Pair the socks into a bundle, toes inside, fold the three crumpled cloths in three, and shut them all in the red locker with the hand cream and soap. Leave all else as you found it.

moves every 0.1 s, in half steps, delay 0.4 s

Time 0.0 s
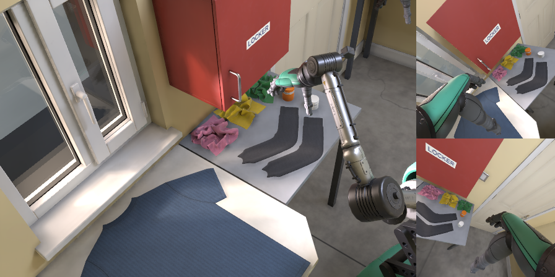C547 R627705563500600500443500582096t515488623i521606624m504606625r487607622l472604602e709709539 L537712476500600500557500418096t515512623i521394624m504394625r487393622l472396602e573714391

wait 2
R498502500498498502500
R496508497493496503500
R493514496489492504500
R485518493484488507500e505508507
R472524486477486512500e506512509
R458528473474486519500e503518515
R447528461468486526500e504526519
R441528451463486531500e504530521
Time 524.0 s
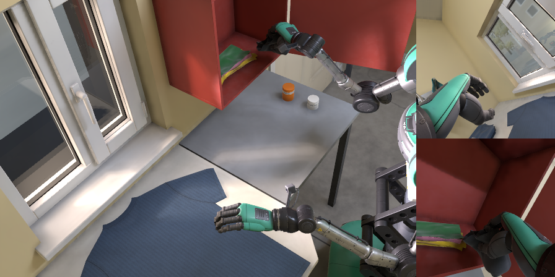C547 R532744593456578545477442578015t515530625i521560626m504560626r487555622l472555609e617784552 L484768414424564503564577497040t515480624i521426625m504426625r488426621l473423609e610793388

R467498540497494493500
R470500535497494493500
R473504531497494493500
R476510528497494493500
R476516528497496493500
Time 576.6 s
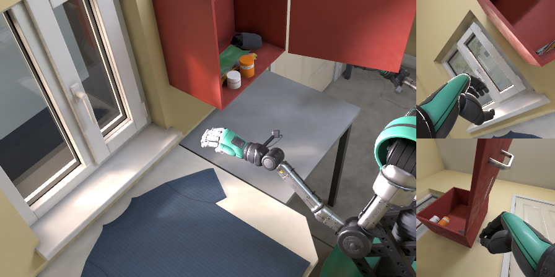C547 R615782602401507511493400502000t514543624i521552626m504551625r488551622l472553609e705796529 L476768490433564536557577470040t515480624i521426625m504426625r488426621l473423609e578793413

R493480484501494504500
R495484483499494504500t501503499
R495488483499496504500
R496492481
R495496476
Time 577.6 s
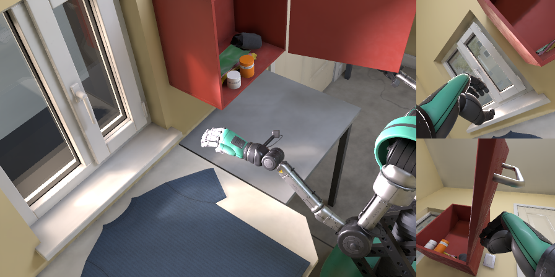C547 R609765592400495499505400500000t515543624i521552626m504551625r488551622l472553609e702797528 L476768490433564536557577470040t515480624i521426625m504426625r488426621l473423609e578793413

R484498458500502500500
R482500456500502500500e505500475
R478500457502502502500e511498484
R474500456500502502500e512496490
R470500457500502500500e510496492
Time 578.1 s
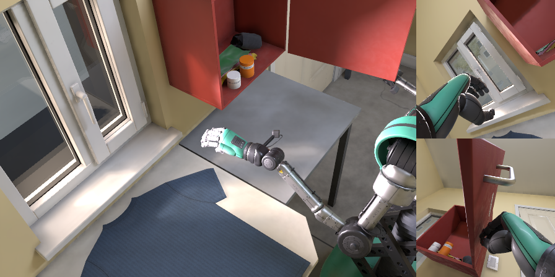C547 R606765584400494501506400500000t515543624i521552626m504551625r488551622l472553609e702797522 L476768490433564536557577470040t515480624i521426625m504426625r488426621l473423609e578793413

R468500459500504500500e500500490
R466500458e496502491
R464500458500502502500e497502495
R462500458502502502500e496502501
R461500460502502500500e493502503
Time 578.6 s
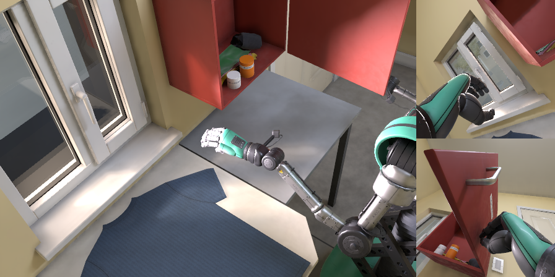C547 R599765572400493503507400500000t515543624i521552626m504551625r488551622l472553609e705797517 L476768490433564536557577470040t515480624i521426625m504426625r488426621l473423609e578793413

R461500461500502500500e491504504
R459500463500502500500e487504505
R456500467500504500500e480506508
R453500470e474508509
R451502472500502500500e469508510
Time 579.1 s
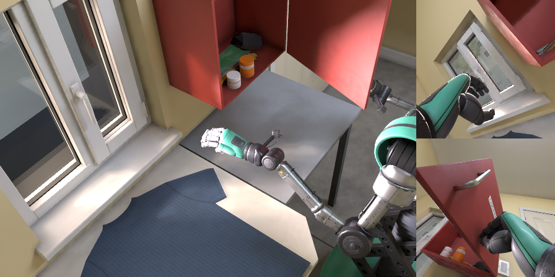C547 R589765561400492506508400499000t515543624i521552626m504551625r488551622l472553609e703798516 L476768490433564536557577470040t515480624i521426625m504426625r488426621l473423609e578793413

R450500474500502502500e465508511
R448500475500504500500e465506513
R447500477500504500500e462506517
R447498481502504500500e456506514
R444500485502504500500e451506500
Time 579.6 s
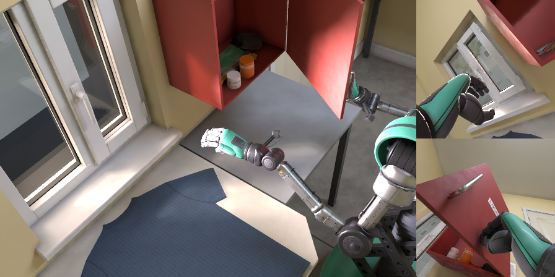C547 R576765553401492508508400499000t515543624i521552626m504551625r488551622l472553609e697799518 L476768490433564536557577470040t515480624i521426625m504426625r488426621l473423609e578793413

R444500487500504500500e447504491
R444500487500506500500e446502487
R445500491500506500500
R444500493500504500500
R445500497500506500500
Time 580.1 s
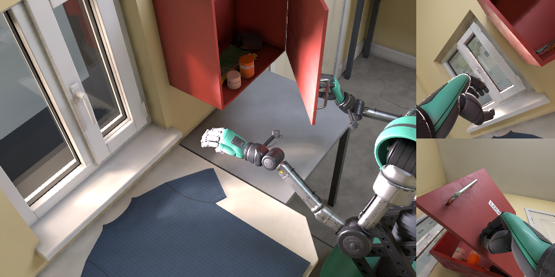C547 R561765548401490512509400498000t515543624i521552626m504551625r488551622l472553609e685801521 L476768490433564536557577470040t515480624i521426625m504426625r488426621l473423609e578793413

R445500499500506502500e448494504
R447498499500506502500e452492515
R451498502500506500500e454490515
R454500505e458490514
R456500505500504500500e460488516
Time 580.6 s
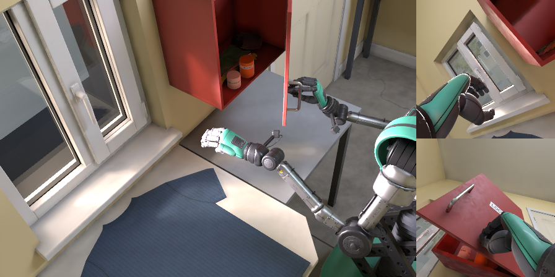C547 R546765546402490517510401498000t515543624i521552626m504551625r488551622l472553609e670801518 L476768490433564536557577470040t515480624i521426625m504426625r488426621l473423609e578793413

R458500508500506500500e460486518
R459498510500506500500e462484519
R463500509e465486520
R468500508500504500500e470486518
R474500507e474486515
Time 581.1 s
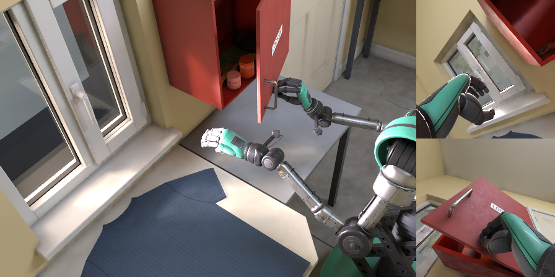C547 R532765547403489521511401498000t515543624i521552626m504551625r488551622l472553609e658798523 L476768490433564536557577470040t515480624i521426625m504426625r488426621l473423609e578793413

R476498507500502500500e475486511
R478498508500502500500e478486510
R478498508500504500500e478488510
R480500508e480488510
R484502507e484488509
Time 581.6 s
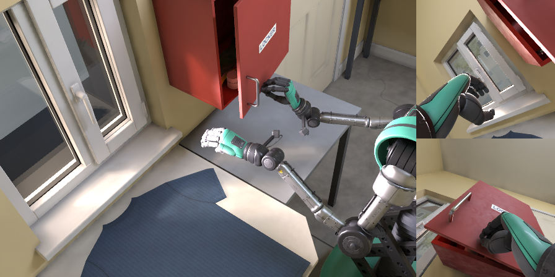C547 R523765550404488525512401497000t515543624i521552626m504551625r488551622l472553609e649794528 L476768490433564536557577470040t515480624i521426625m504426625r488426621l473423609e578793413

R489498506500502500500e488490508
R493498503e492494509
R498500502
hold
hold
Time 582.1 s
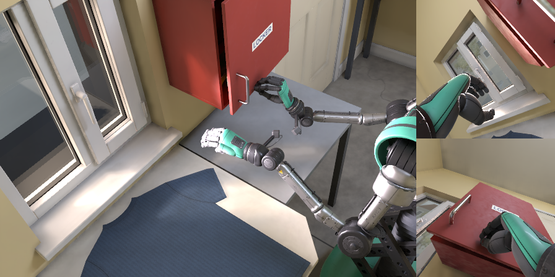C547 R517765552404488527512401497000t515543624i521552626m504551625r488551622l472553609e643791531 L476768490433564536557577470040t515480624i521426625m504426625r488426621l473423609e578793413

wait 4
R502500502
hold
hold
hold
R498498500
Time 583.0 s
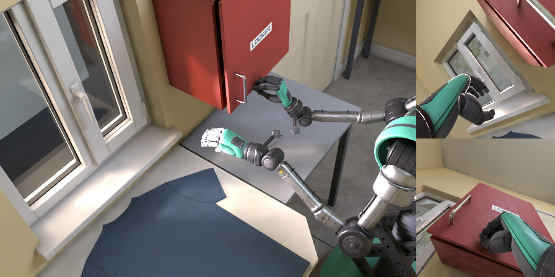C547 R516765553405488528512401497000t515543624i521552626m504551625r488551622l472553609e642790532 L476768490433564536557577470040t515480624i521426625m504426625r488426621l473423609e578793413

R496498501
R493500503e494492511
R493500505500502500500e491490514
R491500506e491490513
R491498506e490490510
R491498506e490492508
R493500505e490492508
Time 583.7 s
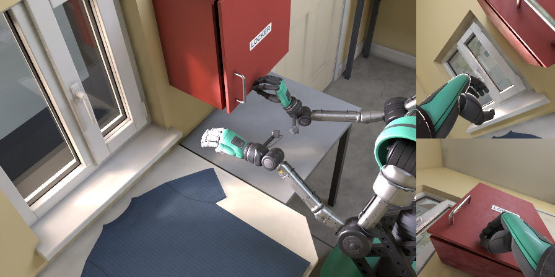C547 R516765553405488528512401497000t515543624i521552626m504551625r488551622l472553609e641789533 L476768490433564536557577470040t515480624i521426625m504426625r488426621l473423609e578793413

R493500505500502500500e492492509
Re494492509
hold
R497500504
hold
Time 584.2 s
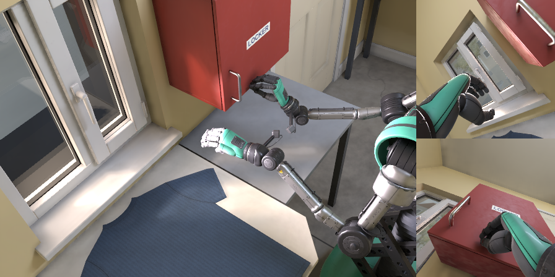C547 R513765555405488529512401497000t515543624i521552626m504551625r488551622l472553609e639786536 L476768490433564536557577470040t515480624i521426625m504426625r488426621l473423609e578793413

hold
R506502501
R515502497
R524500493e528516512
R531500488e534518513
R537500487
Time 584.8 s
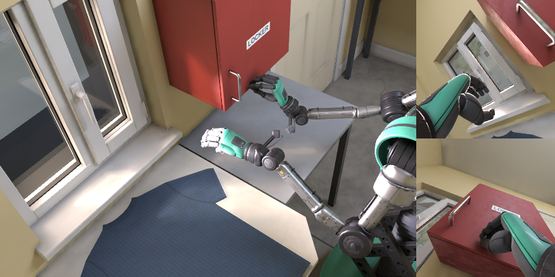C547 R513765555405488530512401496000t515543624i521552626m504551625r488550621l472553609e638786537 L476768490433564536557577470040t515480624i521426625m504426625r488426621l473423609e578793413

R539502488
R541504490t501500500i500499499m500502500r499502500l500502500
R542504492t500498500i500501499m500503500r500503500l500503500
R548504495500500498500t500490500i500509500m500510500r500509500l500507500
R553508499499500496500t500496501i500503500m500504501r500504500l500504500
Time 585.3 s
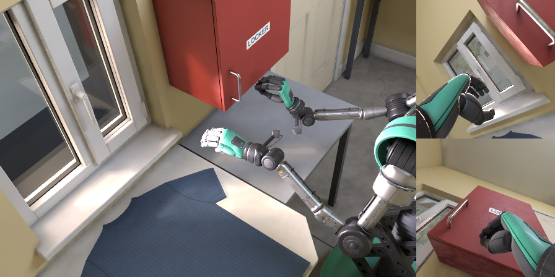C547 R520765553405488530511401497000t515543624i521552626m504551625r488551622l472553609e646790538 L476768490433564536557577470040t515480624i521426625m504426625r488426621l473423609e578793413

R559510500499500496500t501492501i499507501m500507501r500507500l500507500
R561510500499500496500t501497501i499503500r500503500
R563510503499500496500t500492500i500508500m500508500r500508500l500509500
R564512505499500496500t500499500i500501500m500501500r500501500l500501500
R564512505497500493500t500495500i500505500m500505500r500505500l500505500
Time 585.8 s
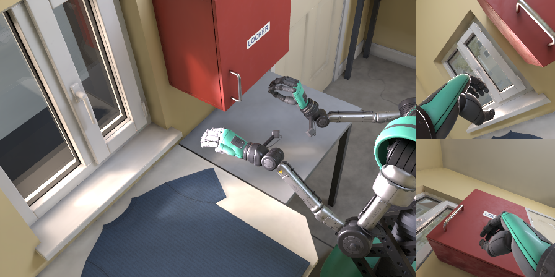C547 R532767551405490530509400497006t514536624i522558625m504558625r488558622l472559609e659796537 L476768490433564536557577470040t515480624i521426625m504426625r488426621l473423609e578793413

R562512504497500493500t500499500i500501500m500501500r500501500l500501500
R558512506499500494500t500493500i500507500m500507500r500507500l500507500
R554512505499500496500t500499500i500501500m500501500r500501500l500501500
R548510506499500496500t500494500i500506500m500505500r500506500l500505500
R542508504499500496500t500499500i500501500m501500500r500501500l500501500
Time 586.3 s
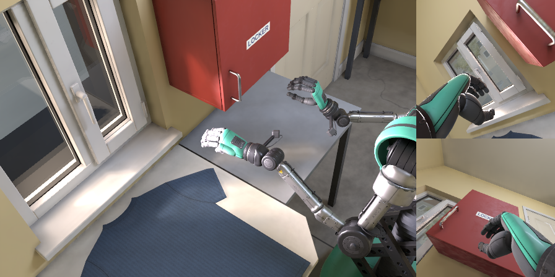C547 R549771551405496530504400499017t515531625i521563626m504563626r488563622l472565609e678799536 L476768490433564536557577470040t515480624i521426625m504426625r488426621l473423609e578793413

R532506504499500496500t500493500i500506500m500506500r500506500l500506500
R524504503498500498500t500489500i500510500m500510500r500510500l500510500
R514502501t500484500i500515500m500516500r500513500l501514500
Rt500483500i500516500m500516500r500515500l500516499
Rr500512500
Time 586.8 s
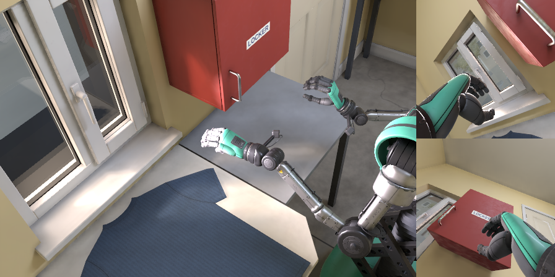C547 R563774552405502530498400500029t515525625i521569626m504569626r488570622l472571609e694797536 L476768490433564536557577470040t515480624i521426625m504426625r488426621l473423609e578793413

Rr500507500
hold
hold
hold
hold
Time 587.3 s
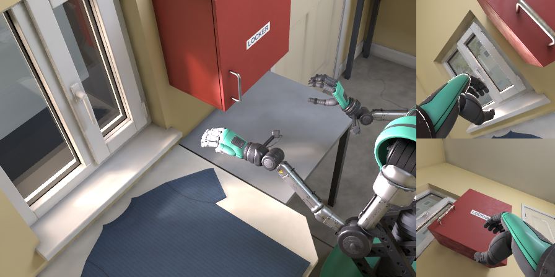C547 R567774552405503530497400501066t515506625i521587626m504587626r488587622l472591609e697797536 L476768490433564536557577470040t515480624i521426625m504426625r488426621l473423609e578793413

hold
hold
hold
hold
hold
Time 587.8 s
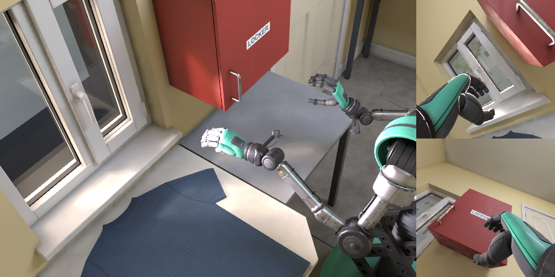C547 R567774552405503530497400501070t515504625i521589626m504589626r487590622l472592608e697797536 L476768490433564536557577470040t515480624i521426625m504426625r488426621l473423609e578793413

hold
hold
hold
hold
hold
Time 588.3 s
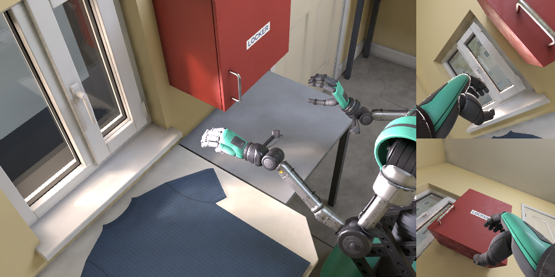C547 R567774552405503530497400501070t515504625i521589626m504589626r487590622l472592608e697797536 L476768490433564536557577470040t515480624i521426625m504426625r488426621l473423609e578793413

done
